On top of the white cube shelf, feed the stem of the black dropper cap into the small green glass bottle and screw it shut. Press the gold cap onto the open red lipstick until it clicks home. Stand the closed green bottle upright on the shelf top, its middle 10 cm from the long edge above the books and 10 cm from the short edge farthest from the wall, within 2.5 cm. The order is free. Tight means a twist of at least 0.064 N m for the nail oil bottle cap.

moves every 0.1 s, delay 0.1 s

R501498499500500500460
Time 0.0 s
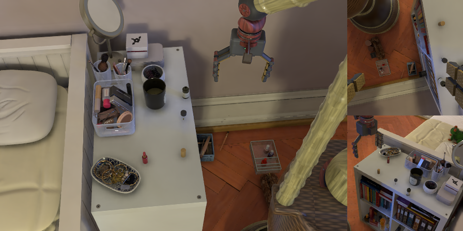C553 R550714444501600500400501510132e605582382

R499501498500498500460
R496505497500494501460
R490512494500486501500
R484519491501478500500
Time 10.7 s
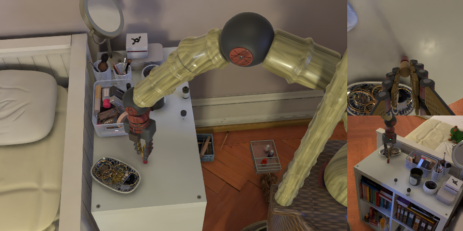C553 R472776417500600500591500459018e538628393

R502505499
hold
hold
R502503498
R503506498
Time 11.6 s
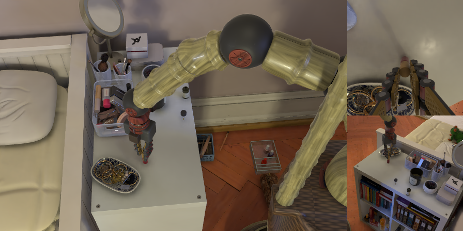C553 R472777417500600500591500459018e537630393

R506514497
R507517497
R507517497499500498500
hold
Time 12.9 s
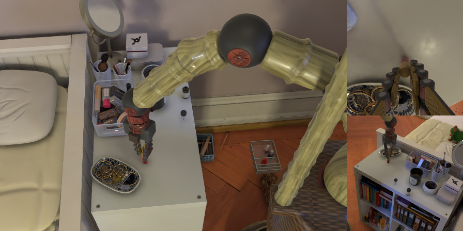C553 R472777417500600500591500459018e538629393

hold
hold
R500500499500500500508
R500502499
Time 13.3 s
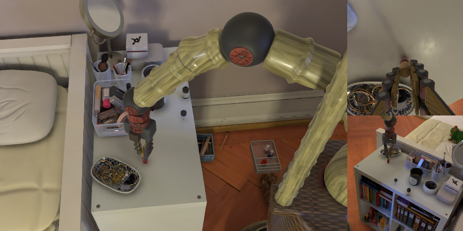C553 R472776417500600500591500459018e538628393

R501503499
R501502499500500500510
R502501499500500500505
R501499499500500501510
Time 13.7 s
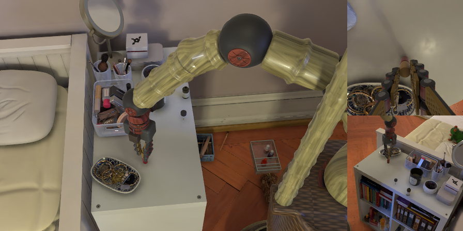C553 R472777417500600500591500459021e538630393

hold
R501496499
R501492499
R500487499
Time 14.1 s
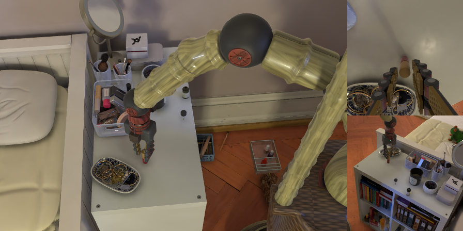C553 R472777417500600499591500459029e538629393

R500484499501500500500
R500485498
R501490498
hold
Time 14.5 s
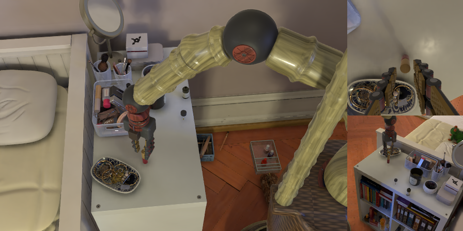C553 R472772417499600500591501459031e540626392

hold
hold
R501498499500500500469
R501498499
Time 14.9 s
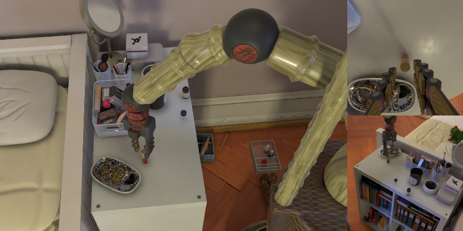C553 R472771417500600500591500459031e540626392

hold
hold
hold
hold
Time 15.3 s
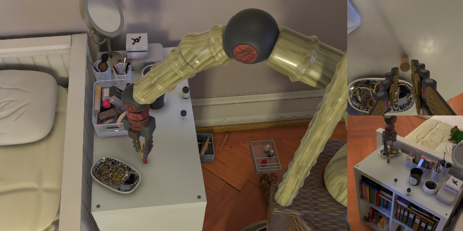C553 R472771417500600500591500459018e540626392

hold
hold
R501502499
R502508499
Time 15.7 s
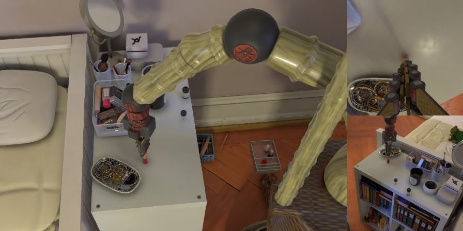C553 R472771417500600500591500459000e540626392

R502510498500500499500
hold
hold
hold
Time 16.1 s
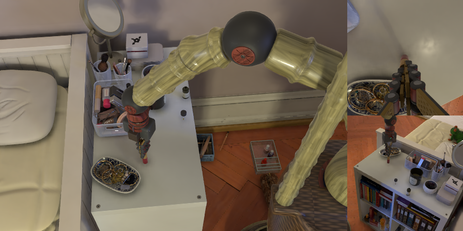C553 R472774417501600500591500459000e539627392

R503506498
R504509498
R505512498499500499500
R506515497
R507518497
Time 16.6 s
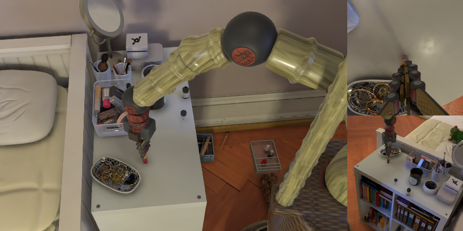C553 R472774417500600500591500459000e538628392

R508520496499500498500
R508521496
hold
hold
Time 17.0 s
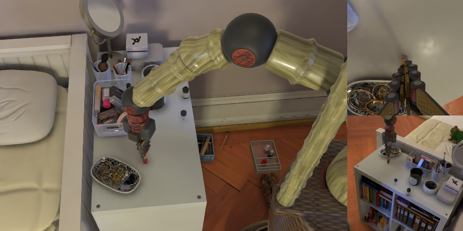C553 R472774417501600501591499459000e538629392

hold
R506515497
R505509498499500500500
R503504498
R502499499499500501500
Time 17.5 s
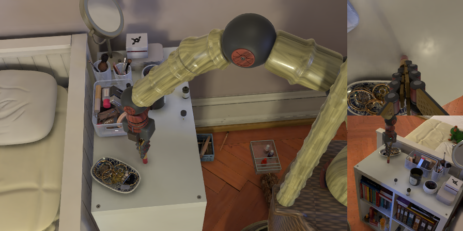C553 R472774417501600500591499459000e538629392

R501496499500500501500
R501493499
hold
hold
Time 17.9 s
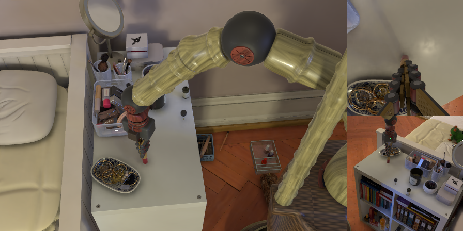C553 R472773417501600500591500459000e539627392

hold
hold
R501498499500500500540
R501496499500499500500
R501491499
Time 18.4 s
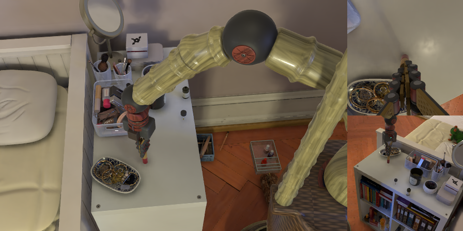C553 R472772417500600500591500459000e539626392

R502487501
R508486508500499501500
R515489517500498500500
R523493529500498500500
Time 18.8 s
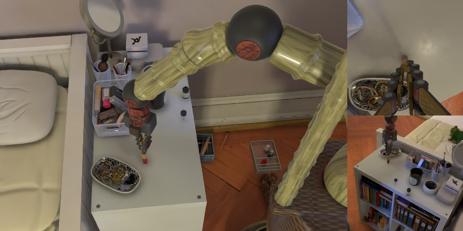C553 R474768419500600500592500460009e541624392

R528497537500497500500
R531498541500497500500
R532498541500497500500
R532498541501497500500
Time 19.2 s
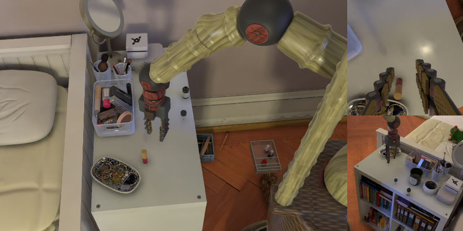C553 R485767435500600499593500464040e547621400

R532498541501497500500
R532500541501497499500
R531503541501497499500
R529510537501497499500
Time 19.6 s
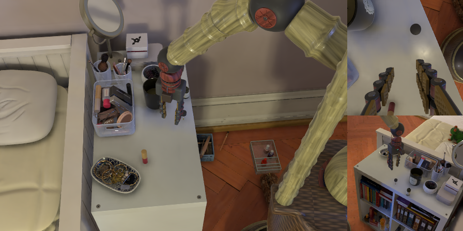C553 R498768452500600499595500468040e554620410

R526515533501497500500
R519514523
R513510514501498500500
R506504505
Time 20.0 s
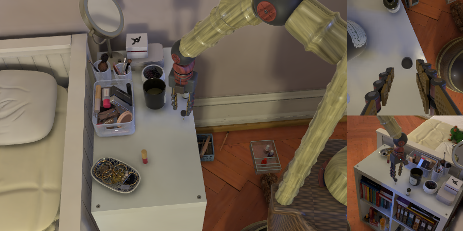C553 R507774464500600499596500471040e558624419

hold
hold
hold
hold
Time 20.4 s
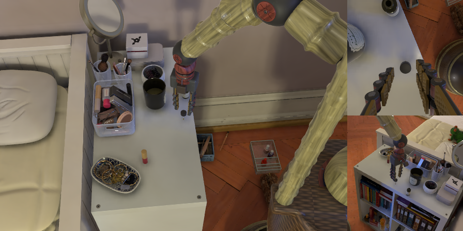C553 R508775465500600500596500473040e558625420

R501502499500500500494
R501506499
R501510498
R501510499
R502509498
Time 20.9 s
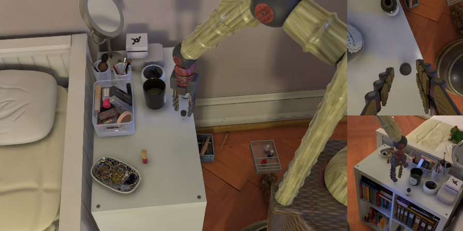C553 R508777465500600500596500473039e557627421

R501506499
R501503499
hold
hold
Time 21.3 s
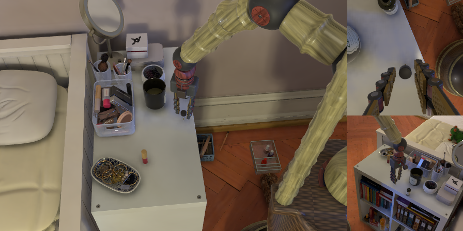C553 R508781465500600500596500473034e556629422

R501498499500500500474
hold
hold
hold
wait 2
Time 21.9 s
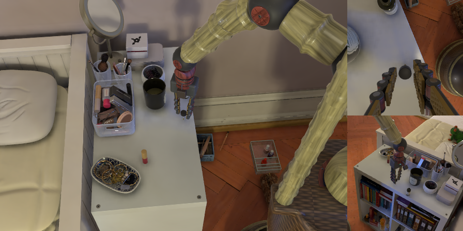C553 R508781465500600500596500473027e556629422

hold
hold
hold
hold
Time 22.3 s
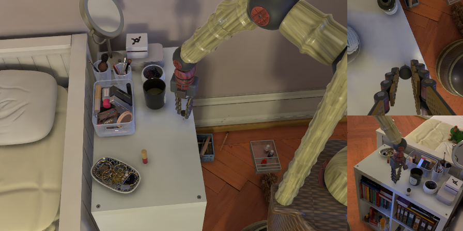C553 R508781465500600500596500473021e556629422

hold
hold
R501493499
R501486499500499500500
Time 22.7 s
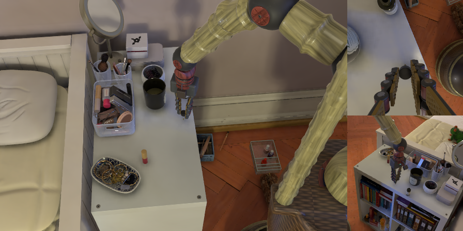C553 R508781465500600500596500473021e556629422

R500473499500497500500
R501465500500494500500
R501463507500490500500
R502470515500486500500
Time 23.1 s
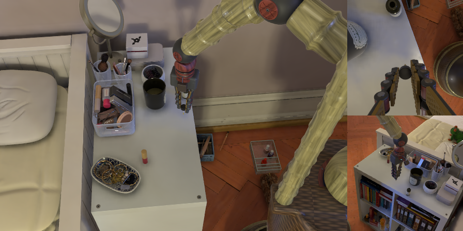C553 R508770466500600500598500478021e559623419

R503482527500481500500
R503492536500476500500
R504498540500473499500
R505500540501473500500
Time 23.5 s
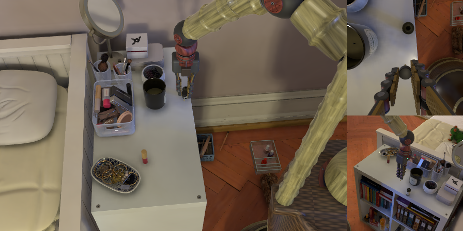C553 R509764478500600499600500507021e562622422

R504499537501475500500
R504499531501478500500
R503498522501484500500
R503498513501491500500
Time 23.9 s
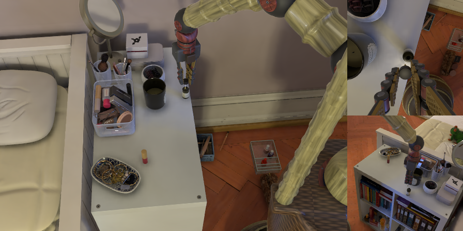C553 R510765493501600500592500540021e562628430

R501498505501496501500
hold
hold
hold
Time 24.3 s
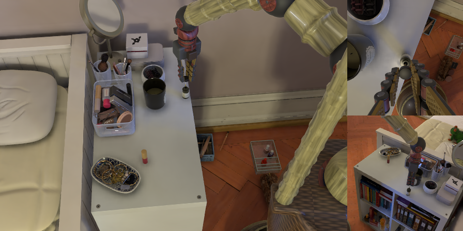C553 R510765495500600500589500545021e563629432

R501502499
R502506498
R502511498
R501513499
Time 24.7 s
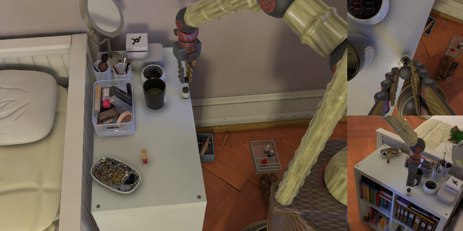C553 R511767495500600500589500545021e562630433

R501515499
R502515498
R501512498501500500500
R501509498
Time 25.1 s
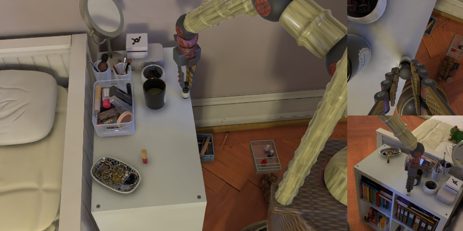C553 R511774495500600500589500545021e561634434

R501504499
R501501499500500500500
hold
hold
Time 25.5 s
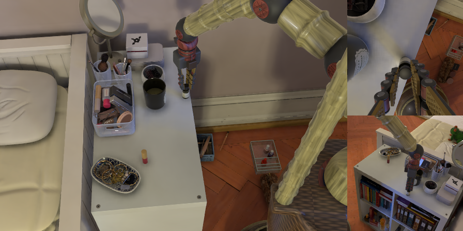C553 R511776495500600501589499545021e560636435

R501501499
R501505499
hold
hold
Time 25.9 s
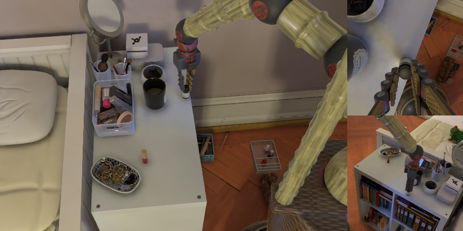C553 R511778495500600500589499545021e560637435

R501500499
hold
R501500499500501500500
R501501498500508500500
R502503498500517500500
R503504497500533500500
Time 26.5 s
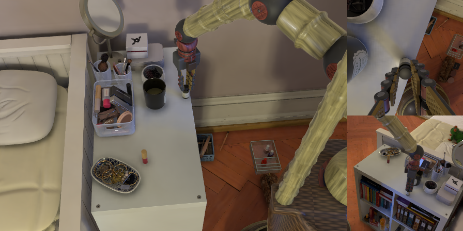C553 R511778495501600500591499542021e560637435

R503505497500546500500
R503505497500553500500
R503506497500555500500
R503507496500556500500
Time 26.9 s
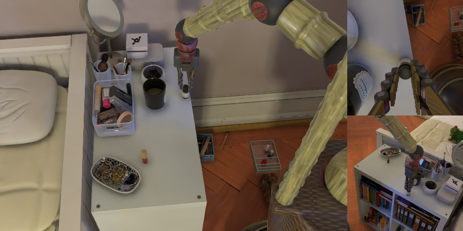C553 R511778495501600501599499486021e560637435

R504507496499556500500
R504508496499555500500
R504508496499555500500
R504509495500555500500
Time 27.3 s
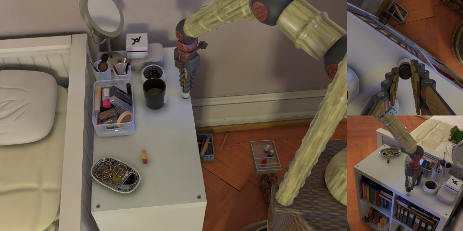C553 R511778495500600500560500420021e560638436

R504509495500556500500
R504510495499556500500
R504510495499556500500
R504510495499555500500
